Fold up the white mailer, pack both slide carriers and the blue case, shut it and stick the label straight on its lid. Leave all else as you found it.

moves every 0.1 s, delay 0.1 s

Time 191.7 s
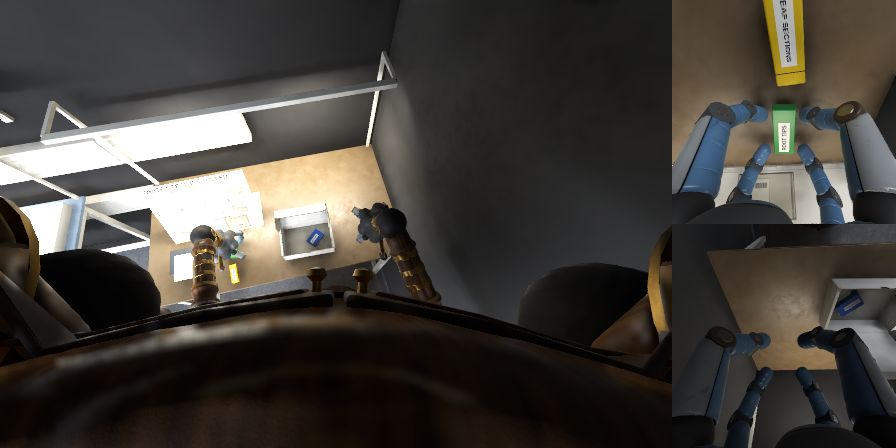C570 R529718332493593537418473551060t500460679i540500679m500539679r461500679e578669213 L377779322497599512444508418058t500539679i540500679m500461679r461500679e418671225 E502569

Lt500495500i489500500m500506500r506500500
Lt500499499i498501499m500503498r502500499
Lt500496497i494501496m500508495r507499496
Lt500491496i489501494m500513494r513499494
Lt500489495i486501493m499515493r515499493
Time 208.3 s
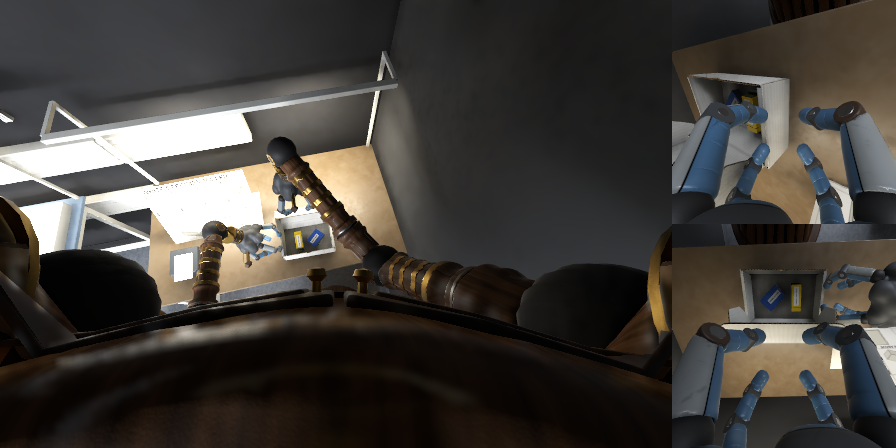C570 R460713352501600497417503555078t500451679i548500679m500549679r452500679e530664280 L427767325553584511456539419067t500542679i544499678m502456679r458500679e413669223 E502569

Li498502501
Lm496502500
Li498503501
R502499499 Li498503501m496502501
R503499499 Lm496502501
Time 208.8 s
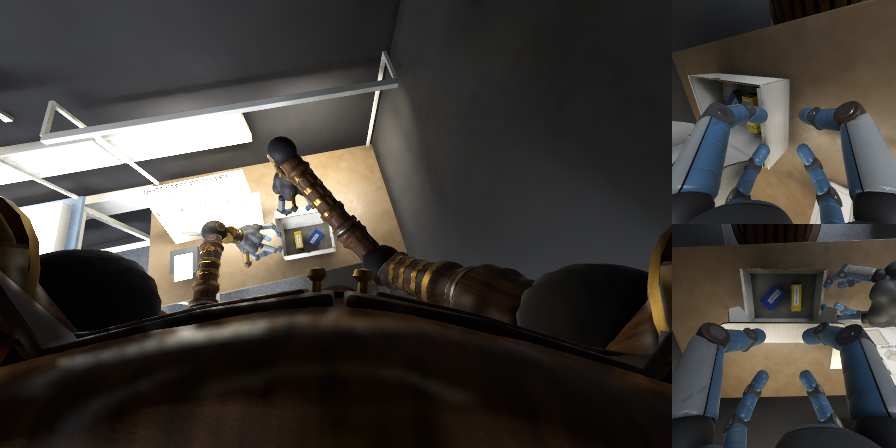C570 R461712352501600497417502555078t500451679i548500679m500549679r452500679e530664280 L427767325554584511456539419067t500542679i544498678m501456678r458500679e413669223 E502569

Li498504501m496502501
hold
R501499500 Li497504501
L502506498499500503500m495502500
R501502500 Li497504501
R501511501
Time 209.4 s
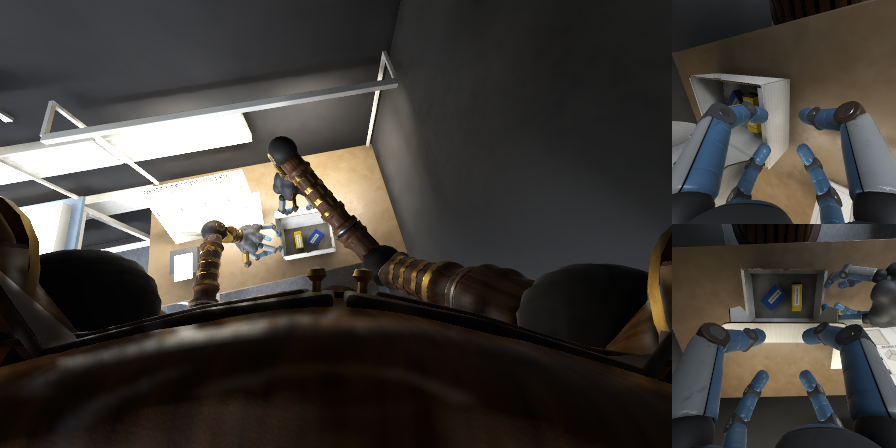C570 R461713352501600497417502555078t500451679i548500679m500549679r452500679e530664280 L427767325554584510455539419065t500542679i543499679m500458679r458500679e413669224 E502569

R502518498 Li498505501
R504520488 Lm497501501
R505519479
R506518474 Li498506500m497500501
R506519473
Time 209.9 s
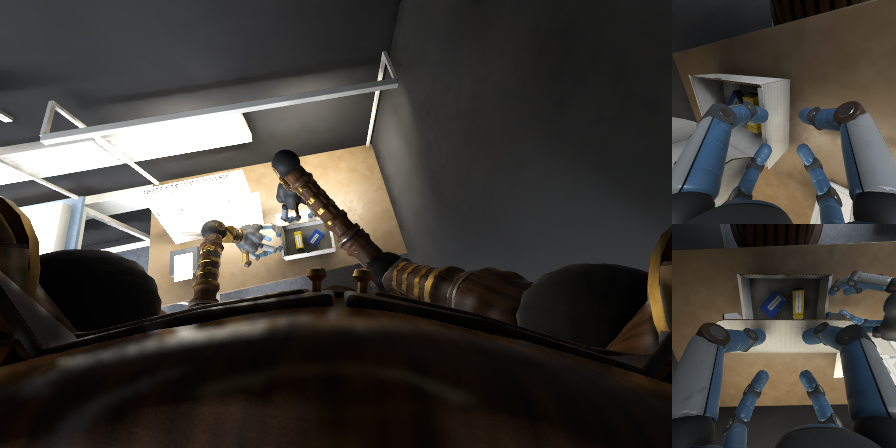C570 R463723345501600497417503555078t500452679i548500679m500549679r452500679e535668274 L427767325554584510455539419065t500542679i543499679m499458679r458500679e413669224 E502569

R506520474
R505521475501500501500
R505523477503500501500 Lm498499500
R505524479506500501500i502499500
R505524480510500502500 Lm498498501
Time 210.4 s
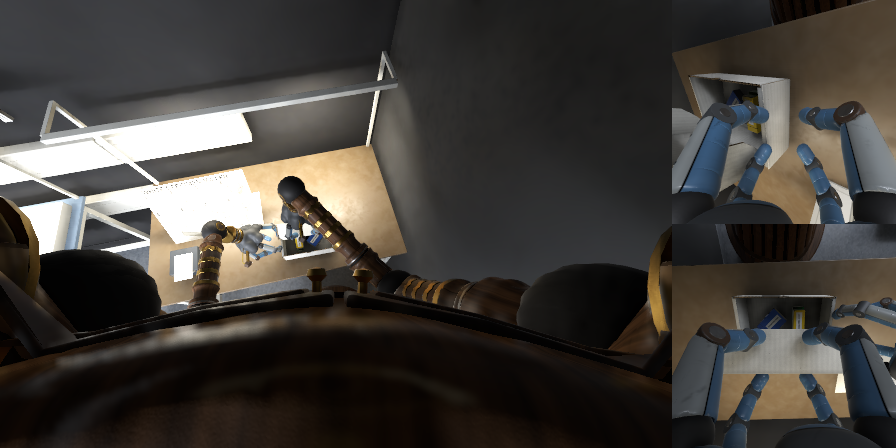C570 R465735332500600501417499555078t500451679i549500679m500549679r451501679e543672262 L427767325554584511456539419065t500542679i542500679m499458678r458500679e413669224 E502569

R504523482515500503500i501500500r500499500
R504523484517500503500i500500501
R503523487517500503500
R502524490515500503500i499501501
R502523492514500503500 Lm498498501
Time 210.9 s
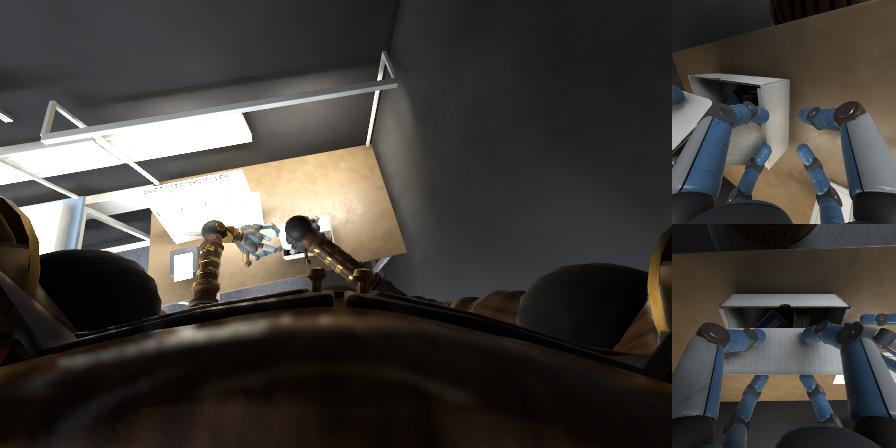C570 R466748326494596528417479552078t500451679i550498679m500549679r451500679e555675246 L427767326554584511456539419065t500542679i542500679m499458679r458500679e413669224 E502569

R502520494513500503500m501499500r500499500
R502518494511500502500i498502499 Li500505501m499498501
R502517494509500502500i498503499
R502514494504500501500 Lm499498502
R502509496494500499500
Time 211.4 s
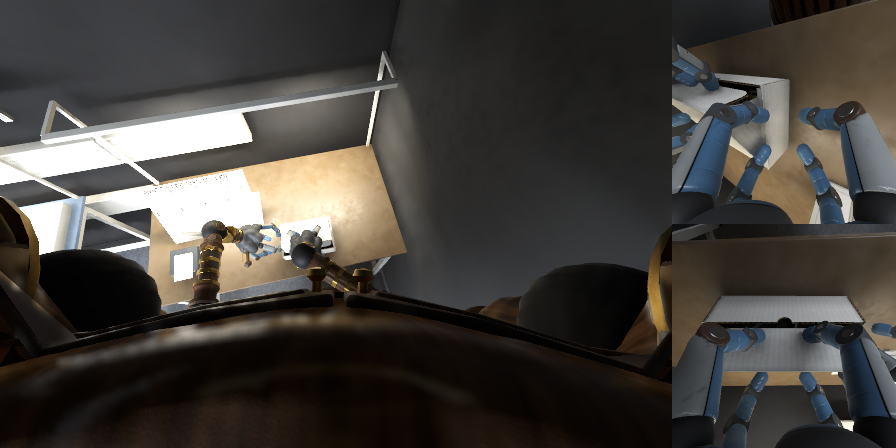C570 R467757323491589544418468548079t500451679i550499679m499549679r450500679e561675240 L427767326554584511456539419066t500542679i542500679m500457679r458500679e413669224 E502569

R502505497486500497500t500503499i495501499m501496499r503499499
R501503498482500497500t500506499i491501498m501491498r508499498
R501503498481500497500t500506499i491500498r509500498 Li501504501
R502504496481500496500t500499501i502500501m501500501r500500501
R502505496481500496500t500496501m501504501 Lm498497501
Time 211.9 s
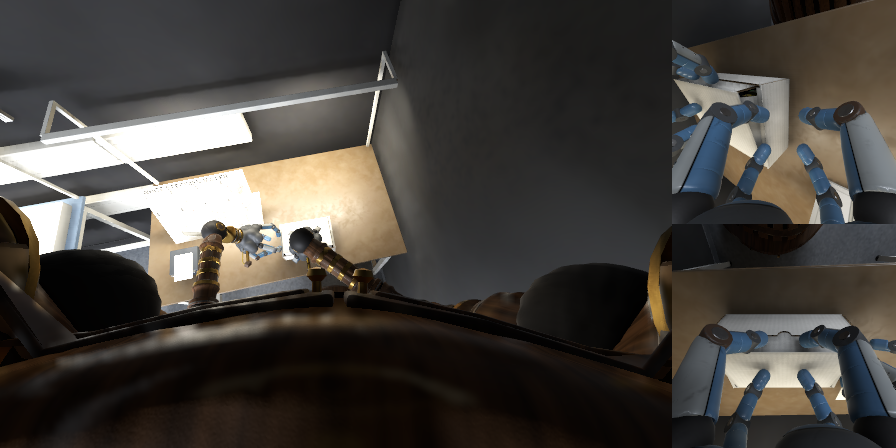C570 R468759320497599516417488554069t500456678i542500678m499544678r456500678e553674248 L427767325554584511456539419065t500542679i542501679m500458679r458500679e413669224 E502569

R501503497487500498500m502505501r495500501
R501501498494500499500
Rm501503501 Li501503501
hold
R501499499 L501499499500500500500
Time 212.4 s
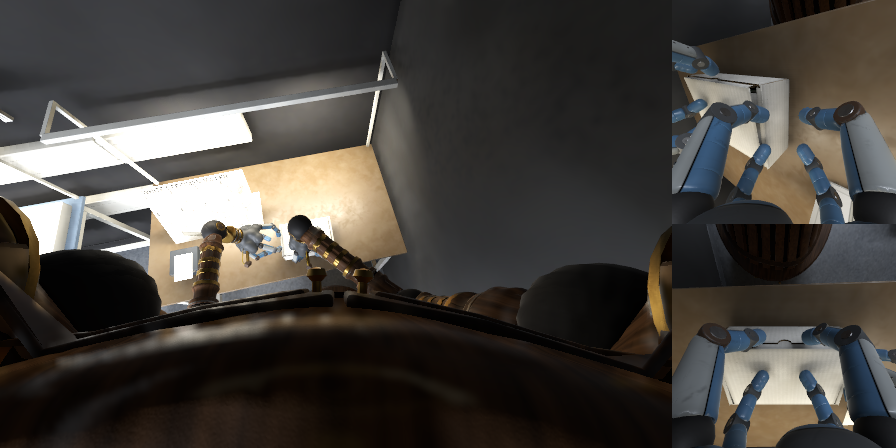C570 R468760319499600504417497555077t500452679i547500679m500549679r452501679e550674253 L427767325554584511456539419066t500542679i542501679m500457679r458500679e413669224 E502569

hold
Rm501500500r500499500 Li501501501m499498501
Li500499500
Li500498500m500499500
R501500499 Li500497500
R501501499498500500500m500499500 L502502499500500502500m501500500
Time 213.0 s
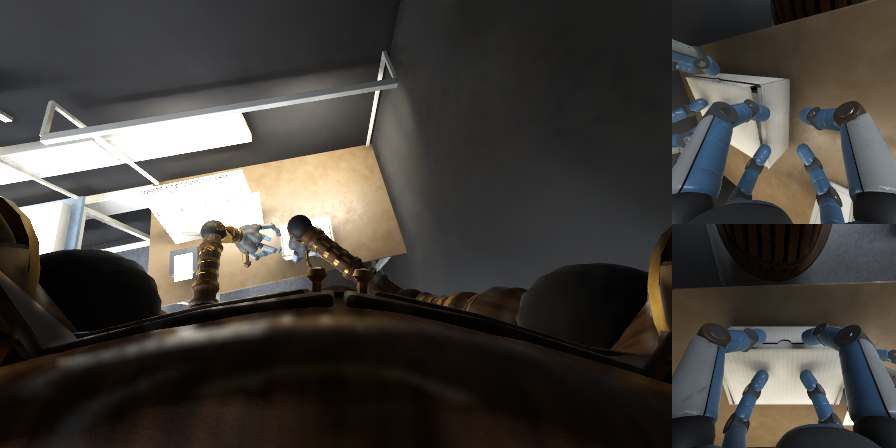C570 R468760319499600504417497555078t500452679i547500679m500549679r452500679e550674252 L427767325554583511456539419067t500542679i543502679m499456679r458500679e413669224 E502569

R501503499495500499500 L503503500
R501504499494500499500 L503505500500500502500i499497500m501501500
R500504499493500499500m500498500 L504506500499500503500
R501506499492500498500 Lm500502500
R501507499492500498500
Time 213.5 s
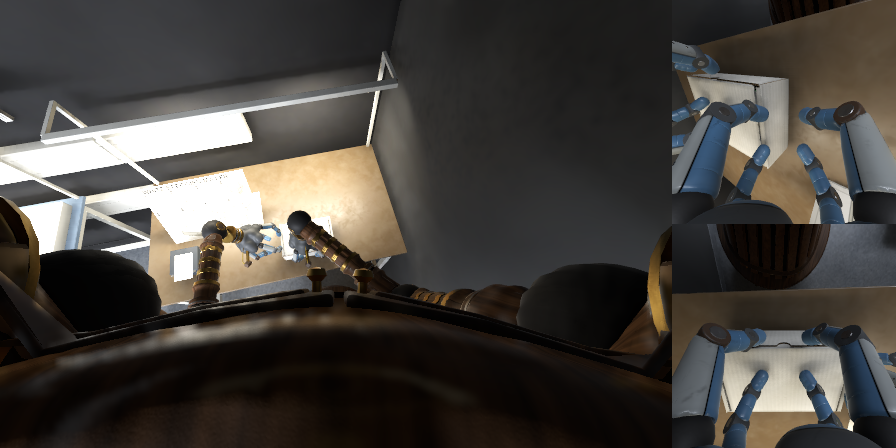C570 R468762319501600495417504555077t500452679i547500679m499548679r452500679e546673258 L427767326553584510455538419068t500542679i544501679m500455679r458500679e413669224 E502569

R501504499495500499500m501500500 L504506499i498497500
Rr500502501 Lm500503501
R502504497
Lm500504501
R503503498498499501500t500503500i497500500m500499501r501502501 L501505497500499503500t500498500i497498500m500504500r502500500
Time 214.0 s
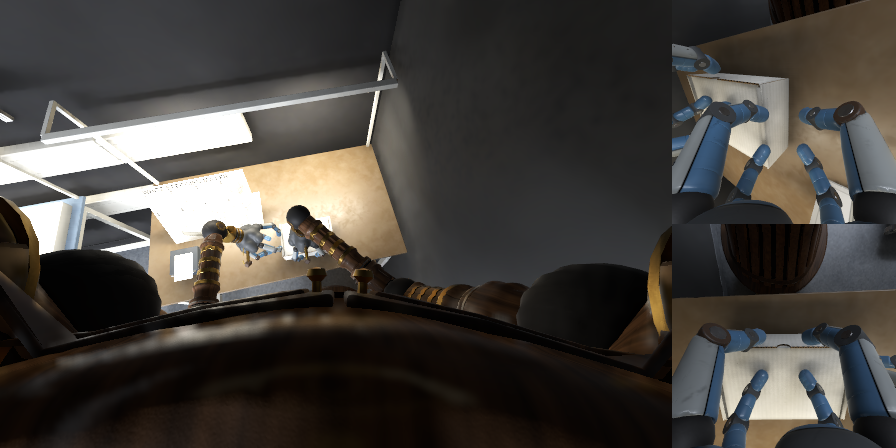C570 R468762319502599490417507555076t500452679i547500679m500547678r452499678e544673260 L427767326553584511455539419067t500542679i543501678m500456679r458500679e413669224 E502569

R510499502498500507500t500506500i495500500m500496501r503501501 L485503489504498507500t500498499i497499499m500504499r503500499
R518493508498501514500t500508500i494500500m500493501r506501501 L466500479507497511500t500495498i492500498m500509497r508500497
R526487515498501518500i494500500r504499501 L457493474510496511500t500492497i488501496m500512496r512500496
R531483520499501519500t500506500i492500500m500493500r506500500 L456490473511496511500t500494498i492500497m500508497r509500497
R535483526500501518500t500505500m500494500r506500500 L456492474511496511500t500500502i501500502m500499502r498500502
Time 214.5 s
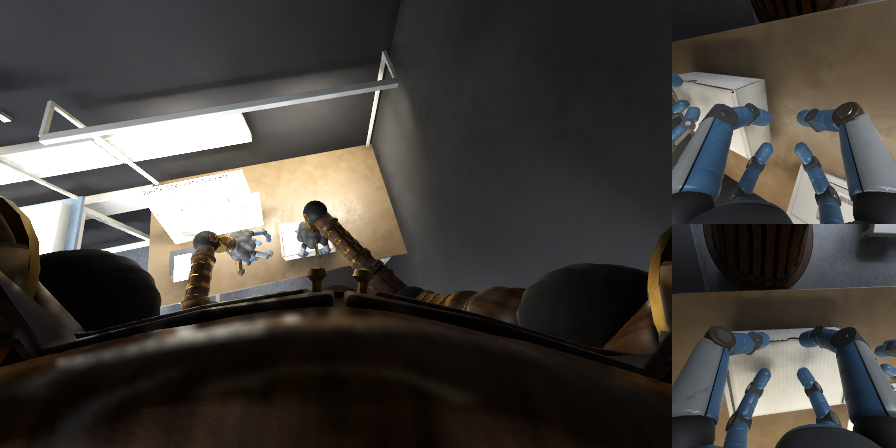C570 R475758323481597487418492556061t500460679i541500679m500541679r458500679e554674251 L412766317540589523454542422050t500535676i534500676m500466676r467500676e408662205 E502569

R538485532499501516500t500507500i492500500m500492500r507500500 L456493475511496510500t500504502m500496502r495500502
R538486536499501516500r511500500 L456493476511496510500t500500501i498500500m500502500r501500500
R537487536500501516500t500507500i492500500m500492500r512500500 L456493476511495510500t500498501i499500501m500501501r501500502
R532490531500501517500t500511500i489500500m500488500r513500500 L457493475511495510500t500497501i498500501m500502502
R525492524499501517500t500503499i495500498m500495498r503500498 L457493475511496510500t500497501i499500502m500501502r501500502
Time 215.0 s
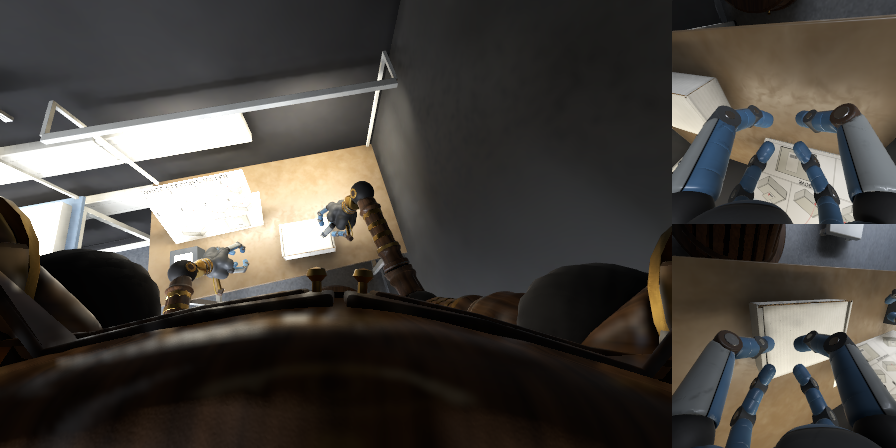C570 R493750342452587487425467557041t500470679i530500680m500531680r472500679e557674253 L387762305520588543451547427049t500535678i534500678m500466678r467500678e408653186 E502569

R517496517499501518500t500507497i490500495m500489495r508500496 L457493475511496510500t500495500i496500500m500504500r503500500
R510498512500501517500t500504500i495500500m500495500r505500500 L456493475511496510500t500497499i496500499m500504499r505500499
R505499506500501510500t500509501i494500502m500493502r506500502 L456493475511496510500t500494497i491500496m500509496r510500496
Rt500499500i501500500m500501500r499500500 L457493476512496510500t500496500i496500500m500504500r504500500
Rt500506497i491500496m500491495r509500496 L457494475511495510500r502500501
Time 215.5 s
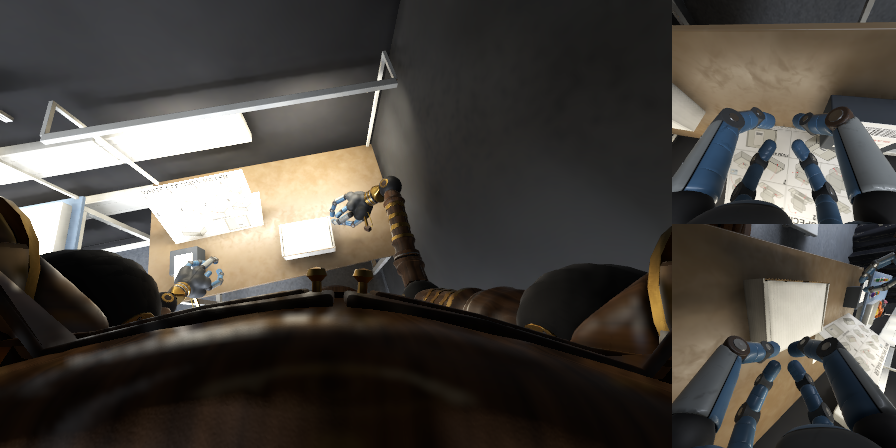C570 R498748349431571486437450559020t500481679i520500679m500520679r481500679e557674259 L362758292501579561446552433036t500529677i527500677m500473677r474500677e408644175 E502569

Rt500504500i496500500m500496500r503500500 L457494475511495510500t500499502i500500502m500501502r501500502
Rt500504499i496500499m500496499r504500499 L459494477511496510500t500497501i497500501m500503501r503500501
Rt500504498i494500497m500493497r506500497 L460493478510496510500t500498499i497500499m500503499r503500499
R502500500t500498501i502500501m500502501r498500501 L474495485507497507500t500498500i497500500m500502500r502500500
Rt500501501i498500500m500498500r502500500 L491498494t500496498i496500498m500505498r505500498
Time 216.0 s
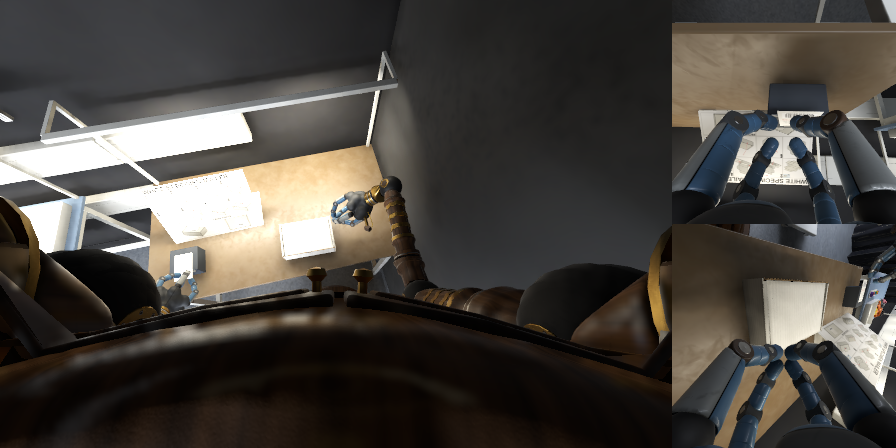C570 R499748350431571486437450559007t500486676i513500676m500513676r487500676e558674259 L339755280483565574442554439030t500525678i525500678m500476678r476500678e418648176 E502569

Rt500504498i493500497m500494497r506500497 Lt500500501i500500501m500500501r500500501
Rt500508495i488500493m500488493r512500493 Lt500500501i500500501
Rt500497501i504500502m500504502r496500502 Lt500501501m500498501r498500501
Rt500498501i502500501m500502501r498500501
Rt500499501m500501501
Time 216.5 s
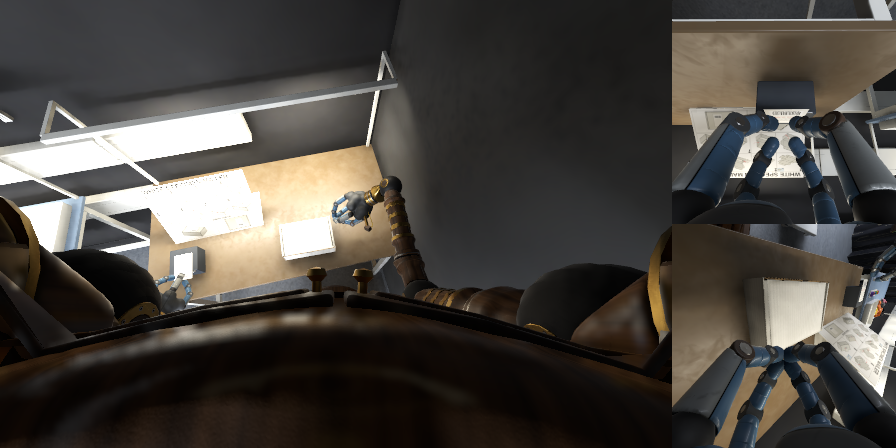C570 R498748350431571486437450559008t500486677i513500676m500513676r487500676e558674259 L338755280482564574441554439028t500524679i524500679m500476679r477500679e418648176 E502569

Rt500503499i496500498m500495498r504500498 L502498499
Rt500507497i490500495m500490495r509500495
Rt500507496i490500494m500490494r510500494
Rt500502499i497501498m500497498r503500498
Rt500498501i502501501m500502501r498500501
L501503499
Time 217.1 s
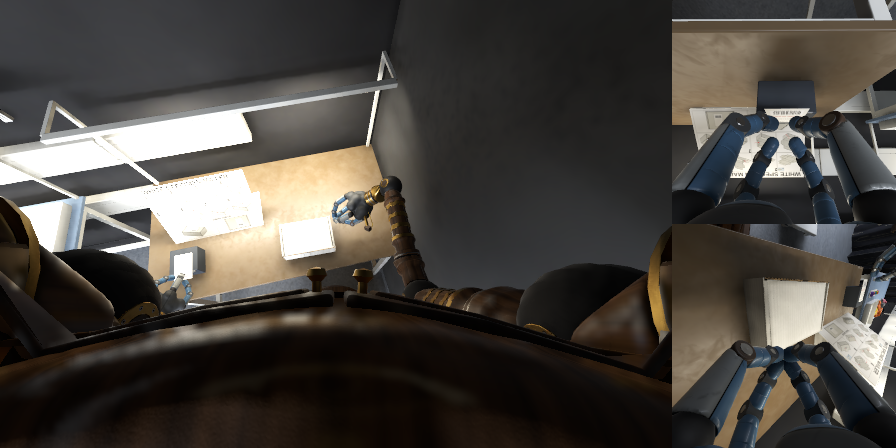C570 R498748350431571486437450559005t500487676i512500676m500511676r488500675e557674259 L338754280482564574441554439028t500524679i524500679m500476679r476500679e418648176 E502569

L500513499
Rt500503499i496500498m500496498r504500498 L499521500
Rt500506497i491500495m500490495r509500495 L498522501500500499500
Rt500507496i490500494m500489494r510500494 L498518504500499499500
Rt500496502i505500502m500504502r495500503 L498510507
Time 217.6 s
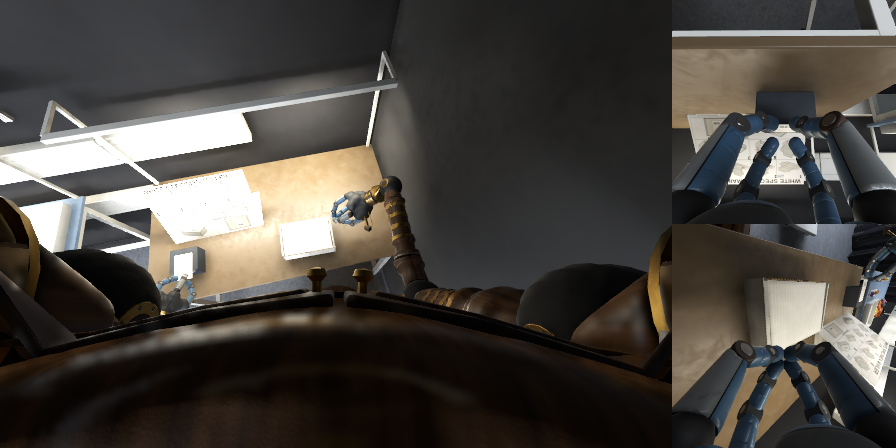C570 R498748350431571486437450559004t500488676i511500676m500511676r489499675e557674259 L337763280482564575442554440028t500524679i524500679m500476679r476500679e419655185 E502569

Rt500499501i501500501m500501501r498501501 L498502510e492501505
L498500510e490499503
Rt500503499i496500498m500496498r504500498 L499499509t500499499i498500499m500502499r502500499
Rt500498501i503500502m500503501r498500502 L500497504t500495498i493500497m500506497r506500497
L500495500t500494497i491500496m500509496r509500496
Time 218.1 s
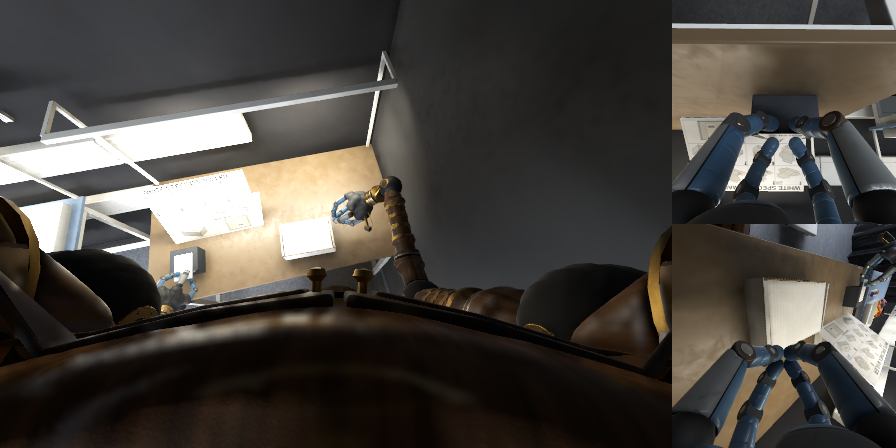C570 R499748350431571486437450559006t500487677i512500677m500512677r487500676e558674259 L336765286482564575442554439027t500523678i523500679m500477678r477500679e416655187 E502569

Rm500503502 L501495499t500495497i492500496m500508496r508500496
L501495499t500500502i501500502m500499502r499500502
L501494500t500501502i501500503m500498503r494500503
L500494501t500500502m500499503
L500495501t500496501i497500501m500502501
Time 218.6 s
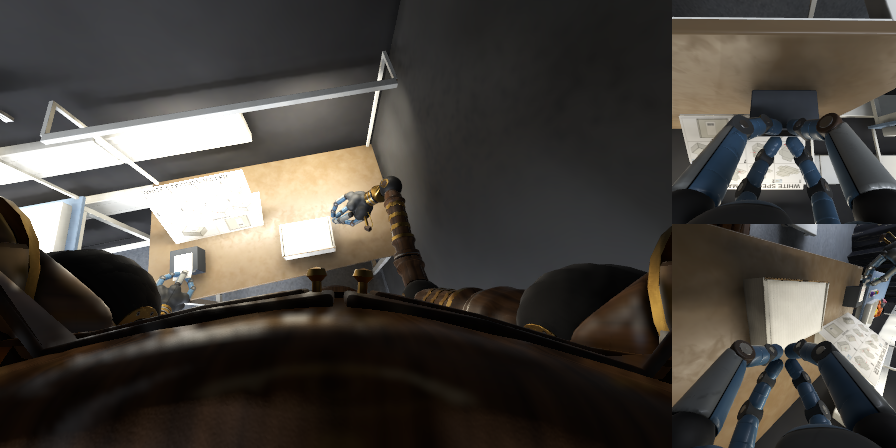C570 R499748350431571486437450559012t500484679i516500679m500516679r485500678e557674259 L336762286482564574442554439019t500519678i518500678m500481678r480500678e416654185 E502569

L501496501i496500500m500504500
Li499500500m500502500
Lt500497498i495500497m500505498r506500498
Lt500498500i499500500m500501500r501500500
Lt500495500i496500500m500504500r504500500
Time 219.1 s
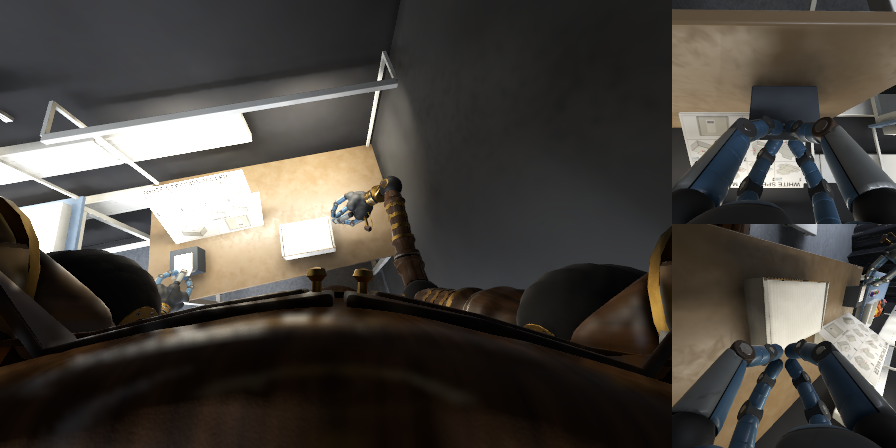C570 R499748350431571486437450559012t500484679i516500679m500516679r485500678e557674259 L336762286482564574442554439009t500514678i514500678m500486678r480500678e415654184 E502569

Li497500501m500503501r503500501
Lt500495500i496500501m500504501
Lt500494500i495500500m500499500r505500501
L501499500t500494499i498501499r505500500
Lr506500499
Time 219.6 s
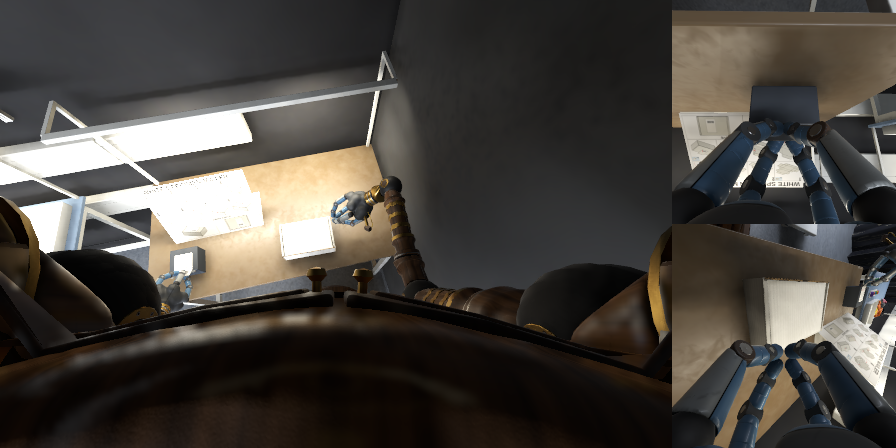C570 R498748350431571486437450559012t500484679i516500679m500516679r485500678e557674259 L336761286482564574442554439006t500510681i512498681m499485680r484500680e415653184 E502569

Lt500495496i493502496m501507497r504500497
Lt500492495i488502494m501512494r508501495
Lt500489493i484502492m501516492r511501493
Lt500488494r511501494
L501494500r511501494
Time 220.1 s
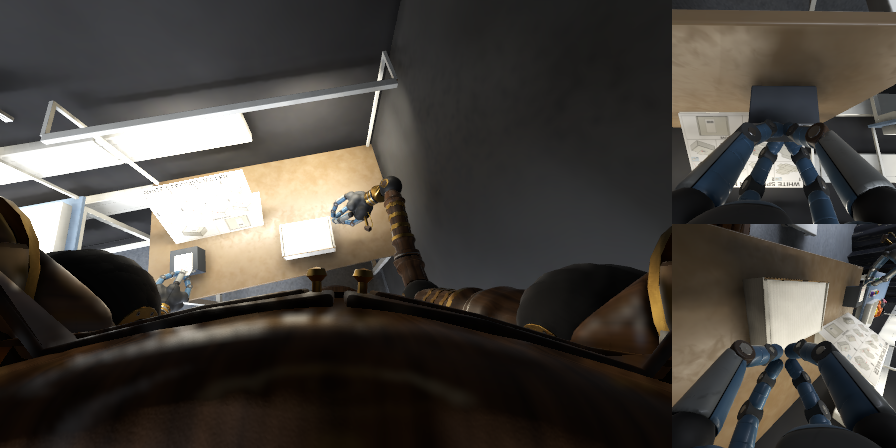C570 R499748350431571486437450559012t500484679i516500679m500516679r485500678e558674259 L336761286482564574442554439003t500510680i510499680m499488679r487499678e416653184 E502569

L501488501
L501484502t500490495i487501493m501511494r509501495
L500483502t500491495i489501494m501510495r507501496
L500481501e492489488
L500478500e492486485
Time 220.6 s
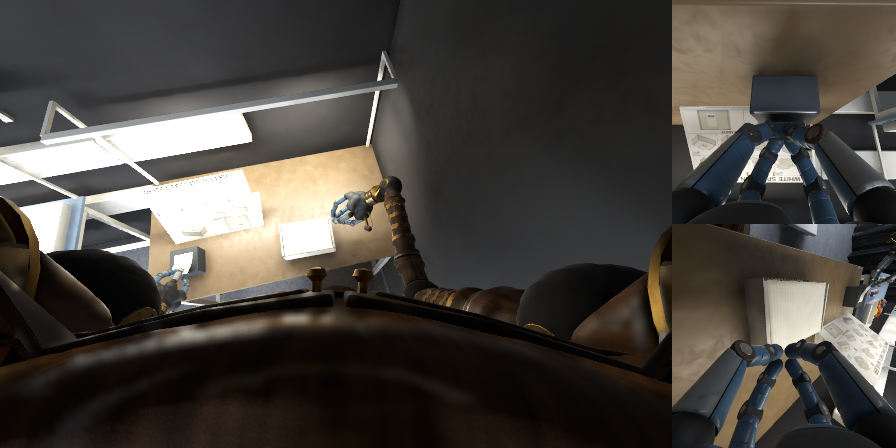C570 R499748350431571486437450559012t500484679i516500679m500516679r485500678e558674259 L336755287482564574442554439002t500509680i510499680m499488679r487499678e413649179 E502569

L501476499e493486486
L501476500e494486486
L500474500e493486486
L501472500e493485486
L501480499e496489491
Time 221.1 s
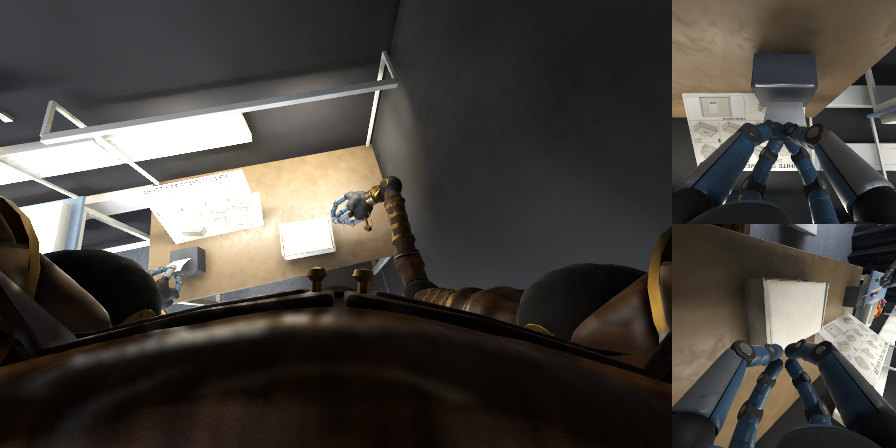C570 R499748350431571486437450559012t500484679i516500679m500516679r485500678e558674259 L335741288482565574442554439002t500509680i510499680m499488679r487499678e409640170 E502569

L501492499r506501497
hold
hold
hold
hold
